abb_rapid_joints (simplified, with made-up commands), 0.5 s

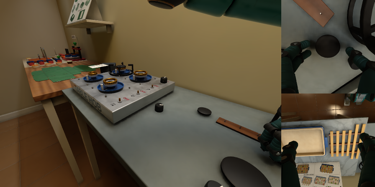R joints -15 89 56 125 -70 115 125, 237 -434 274, 0 0 -100, 0 100 0, 126, tips 0 -75 146, 12 74 147, -12 74 147. L joints 95 15 -85 59 -89 77 9, 508 -56 31, 0 1 -100, 58 -82 -1, 74, tips 0 47 146, 12 -45 147, -12 -45 146. Torso joints 477. Base. Head 45 26. Camera 173 65 242, 63 64 -44, 71 -71 0
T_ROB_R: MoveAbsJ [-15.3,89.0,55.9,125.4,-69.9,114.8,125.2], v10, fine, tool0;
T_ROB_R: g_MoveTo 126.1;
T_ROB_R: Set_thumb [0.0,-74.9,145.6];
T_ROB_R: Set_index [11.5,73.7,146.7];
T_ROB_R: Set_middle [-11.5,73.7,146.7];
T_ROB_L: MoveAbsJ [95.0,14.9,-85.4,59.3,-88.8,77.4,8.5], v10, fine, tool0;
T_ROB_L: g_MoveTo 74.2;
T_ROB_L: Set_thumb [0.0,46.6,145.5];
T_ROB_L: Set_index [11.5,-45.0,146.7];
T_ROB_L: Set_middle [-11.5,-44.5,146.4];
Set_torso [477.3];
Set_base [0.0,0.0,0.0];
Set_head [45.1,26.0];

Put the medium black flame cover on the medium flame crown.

T_ROB_L: MoveAbsJ [93.9,13.8,-86.0,57.8,-89.5,76.3,8.1], v30, fine, tool0;
T_ROB_L: g_MoveTo 63.6;
T_ROB_L: Set_thumb [0.0,41.8,145.5];
T_ROB_L: Set_index [11.5,-40.8,146.7];
T_ROB_L: Set_middle [-11.5,-40.4,146.4];
Set_base [0.1,0.1,0.0];
Set_head [44.9,25.9];
